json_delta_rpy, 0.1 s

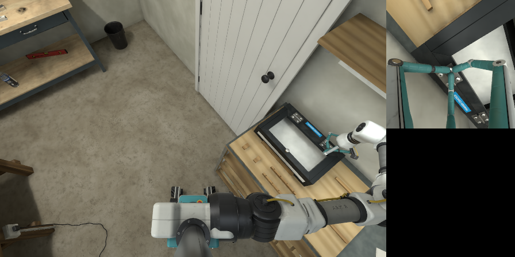R 358 -759 913, 2 -1 -100, 45 89 0, 6, tips 0 -8 166, 9 6 167, -7 6 167. Base. Camera 37 -14 1949, 40 1 -92, 1 -100 -1

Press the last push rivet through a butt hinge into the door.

{"arm": {"position": {"x": 0.0, "y": -0.1, "z": -2.3}, "grip": 0.08}}
